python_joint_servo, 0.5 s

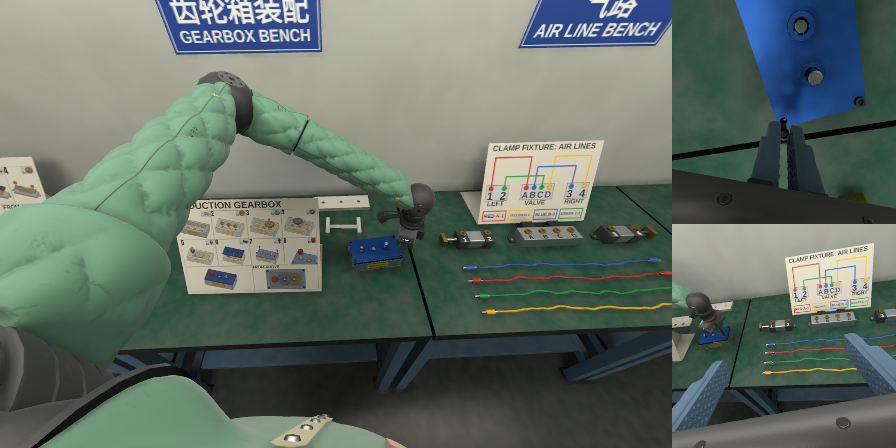R joints -14 47 68 135 -81 92 -10, 421 -583 1372, 77 40 -50, 46 -89 1, 110. L joints 89 19 -119 99 -96 62 167, 699 -42 910, 0 1 -100, 100 -8 0, 9. Torso joints 836. Base. Head 16 47. Camera 138 16 1594, 65 19 -74, 28 -96 -1
right.servo_j([-0.238, 0.814, 1.193, 2.364, -1.419, 1.605, -0.171])
right.gripper.move(0.110)
left.servo_j([1.561, 0.334, -2.069, 1.732, -1.675, 1.082, 2.914])
left.gripper.move(0.009)
torso.move(0.836)
base.move(0.000, 0.000, 0.000)
head.move(0.279, 0.820)

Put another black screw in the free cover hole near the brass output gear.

left.servo_j([1.548, 0.332, -2.075, 1.723, -1.686, 1.073, 2.914])
left.gripper.move(0.000)
head.move(0.278, 0.820)
